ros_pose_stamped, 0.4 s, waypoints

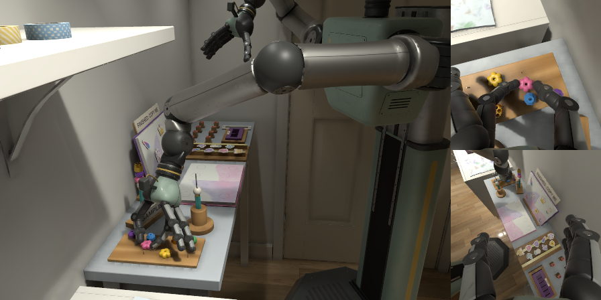R 414 -235 372, 53 43 -73, 71 -69 11, 126, tips 0 -75 145, 23 74 147, 0 74 147, -23 74 147. L 706 206 26, 39 45 -80, 75 -66 0, 21, tips 0 21 145, 23 -102 129, 0 -18 147, -23 -102 129. Camera 677 929 519, -20 -91 -37, -98 22 -2
right_pose: {position: {x: 0.4140, y: -0.2345, z: 0.3722}, orientation: {x: -0.850, y: -0.379, z: -0.354, w: 0.095}}
right_gripper: {position: 0.1261}
right_thumb: {thumb_x: 0.0000, thumb_y: -0.0753, thumb_z: 0.1451}
right_index: {index_x: 0.0230, index_y: 0.0736, index_z: 0.1467}
right_middle: {middle_x: 0.0000, middle_y: 0.0736, middle_z: 0.1467}
right_ring: {ring_x: -0.0230, ring_y: 0.0736, ring_z: 0.1467}
left_pose: {position: {x: 0.7060, y: 0.2061, z: 0.0258}, orientation: {x: -0.865, y: -0.392, z: -0.284, w: 0.130}}
left_gripper: {position: 0.0210}
left_thumb: {thumb_x: 0.0000, thumb_y: 0.0209, thumb_z: 0.1451}
left_index: {index_x: 0.0230, index_y: -0.1024, index_z: 0.1289}
left_middle: {middle_x: 0.0000, middle_y: -0.0179, middle_z: 0.1468}
left_ring: {ring_x: -0.0230, ring_y: -0.1024, ring_z: 0.1289}

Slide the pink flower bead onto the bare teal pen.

right_pose: {position: {x: 0.4144, y: -0.2345, z: 0.3721}, orientation: {x: -0.850, y: -0.380, z: -0.353, w: 0.095}}
left_pose: {position: {x: 0.7056, y: 0.2066, z: 0.0329}, orientation: {x: -0.866, y: -0.390, z: -0.284, w: 0.130}}
left_gripper: {position: 0.0042}
left_thumb: {thumb_x: 0.0000, thumb_y: 0.0170, thumb_z: 0.1441}
left_index: {index_x: 0.0230, index_y: -0.0967, index_z: 0.1341}
left_middle: {middle_x: 0.0000, middle_y: -0.0119, middle_z: 0.1449}
left_ring: {ring_x: -0.0230, ring_y: -0.0968, ring_z: 0.1340}
